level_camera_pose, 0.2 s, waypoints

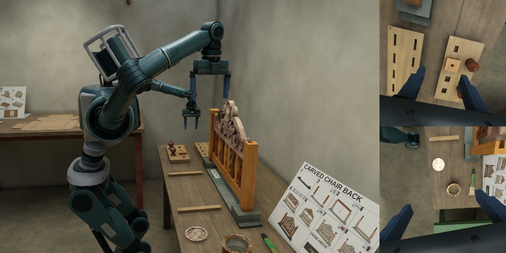R 72 157 970, 0 100 0, 94 0 35, 110. L 18 494 1762, 0 100 0, -98 0 -18, 59. Base. Camera 1419, 1 27 96, 100 -2 0
R518539493500600500594500535110 L505623691500600500402500482059 B500500500

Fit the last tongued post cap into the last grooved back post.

L498637695500600500402500482059
